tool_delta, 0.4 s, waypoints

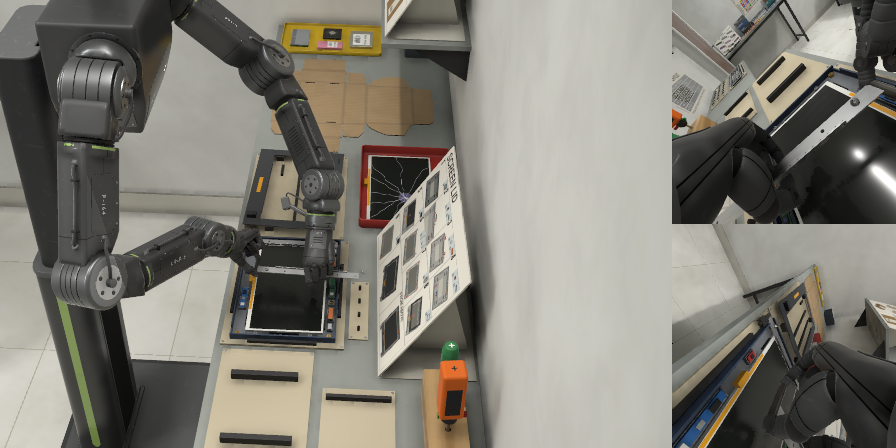R -146 1273 1401, 50 86 -2, 8 -2 100, 22, tips 11 15 104, 12 63 105, 5 38 53, -8 36 47, -18 36 42. L -26 1292 1375, 0 100 0, 8 0 100, 3, tips 14 -28 91, 15 -51 91, 5 -36 62, -8 -34 55, -18 -33 50. Base. Camera 1340, 1 64 77, 100 -2 0

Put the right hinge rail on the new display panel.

R500500500500500500485t501523494i504477494m500500500r500499500l500500500 L500500500500500500499t500500500i500500500m500500500r500500500l500500500 B505409500
